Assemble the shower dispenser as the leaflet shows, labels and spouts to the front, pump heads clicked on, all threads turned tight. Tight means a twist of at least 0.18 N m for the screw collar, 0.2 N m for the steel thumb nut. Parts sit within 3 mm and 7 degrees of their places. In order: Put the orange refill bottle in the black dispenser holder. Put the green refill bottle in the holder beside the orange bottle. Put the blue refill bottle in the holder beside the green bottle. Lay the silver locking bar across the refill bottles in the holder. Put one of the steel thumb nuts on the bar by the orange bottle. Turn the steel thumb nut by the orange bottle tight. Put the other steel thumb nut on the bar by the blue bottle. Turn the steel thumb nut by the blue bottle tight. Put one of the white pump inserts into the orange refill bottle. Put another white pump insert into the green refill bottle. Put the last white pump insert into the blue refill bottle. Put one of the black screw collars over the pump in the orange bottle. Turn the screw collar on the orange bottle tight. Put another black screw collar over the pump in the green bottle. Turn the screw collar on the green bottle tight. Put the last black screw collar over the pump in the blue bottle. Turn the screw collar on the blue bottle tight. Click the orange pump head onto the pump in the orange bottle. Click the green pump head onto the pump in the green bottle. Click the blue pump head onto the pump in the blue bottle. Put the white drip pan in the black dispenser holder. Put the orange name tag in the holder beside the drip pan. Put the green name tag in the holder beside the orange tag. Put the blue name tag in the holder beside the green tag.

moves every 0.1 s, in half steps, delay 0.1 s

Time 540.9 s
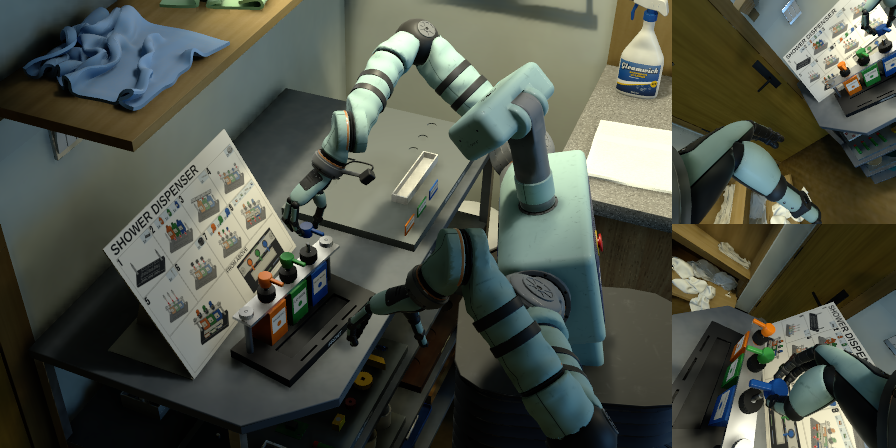C538 R479784614500600500409500458018t513525604i520556605m506556605e534726689 L513753507500600500599500485080t513510603i518411604m503410605e576756464

hold
hold
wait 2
R502498506
hold
hold
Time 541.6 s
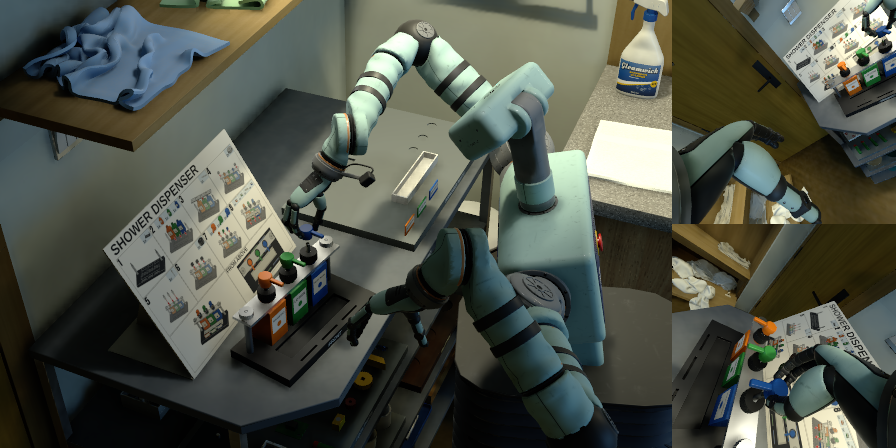C538 R479785615500600500409500458019t513525604i521556605m505556605e534727690 L513753507500600500599500485080t513510603i518411604m503410605e576756464

R504496502
hold
R503498500
R504504499501500504500
R507510496502500509500
R507510496501500507500
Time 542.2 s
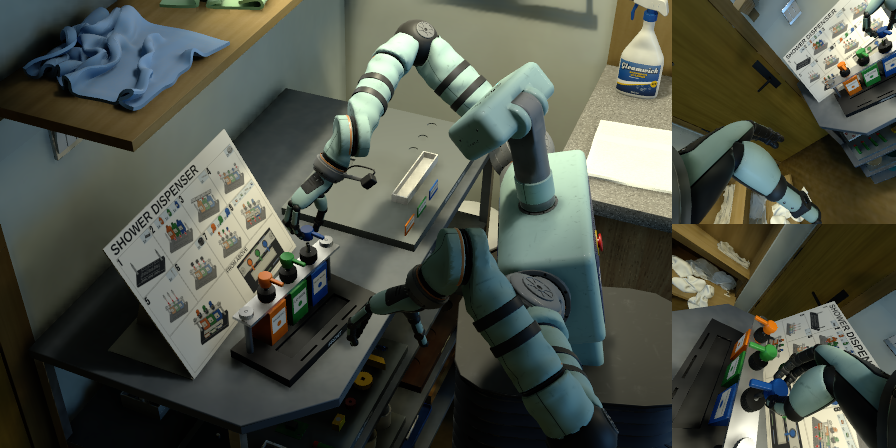C538 R479786614498600501409498458019t513525604i521556605m505556605e534727690 L513753507500600500599500485080t513510603i518411604m503410605e576756464

R506508498501500504500
R503508500
R501508502
R503504503
R504500502
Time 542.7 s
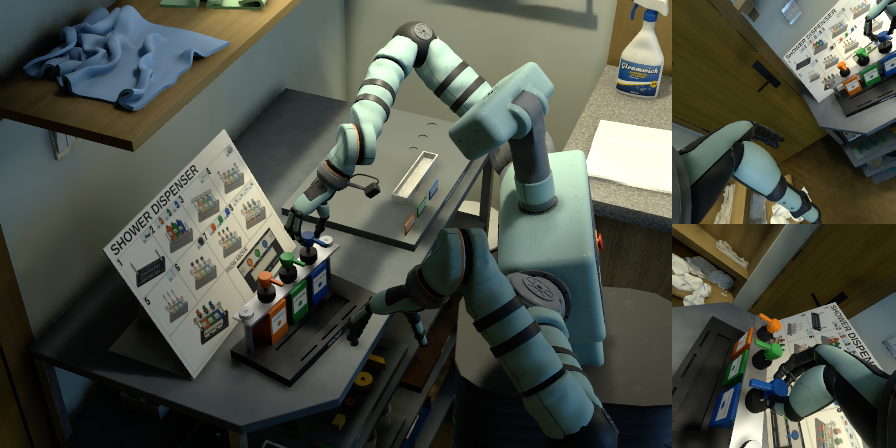C538 R479789614495600502409496458019t513525604i521556605m505556605e533728689 L513753507500600500599500485080t513510603i518411604m503410605e576756464

hold
hold
R503502503
R503506503
R503510503
R503514503
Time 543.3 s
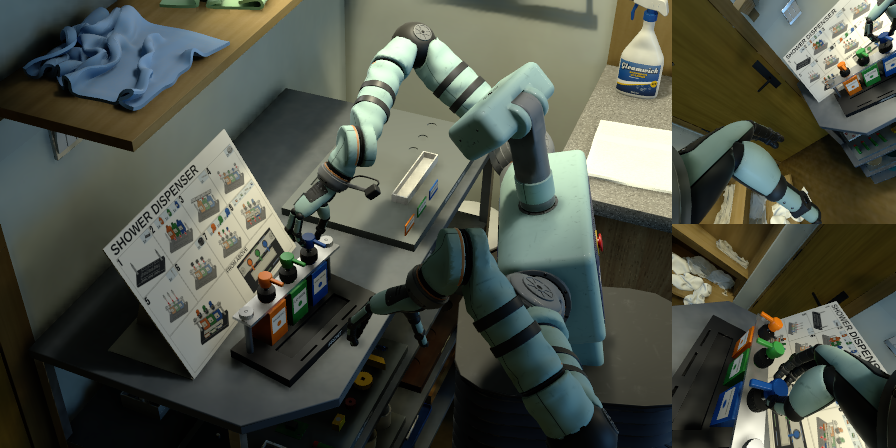C538 R480790614495600502409496458019t513525604i521556605m505556605e533728689 L513753507500600500599500485080t513510603i518411604m503410605e576756464

R504518502t502525490i497486496m500486494
R504522502t503528488i497484495m500484493
R503522503t504532485m499483493
hold
hold
